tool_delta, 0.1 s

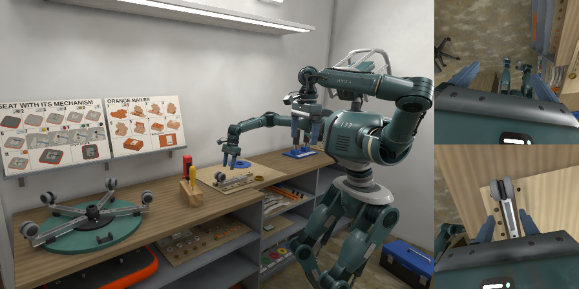R 68 497 1432, -16 98 -12, -63 -1 78, 52. L 303 206 903, 0 100 0, -27 0 96, 110. Base. Camera 1408, 0 25 97, 100 -1 0

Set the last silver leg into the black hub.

R446497501501487500500 L500500500 B500500500
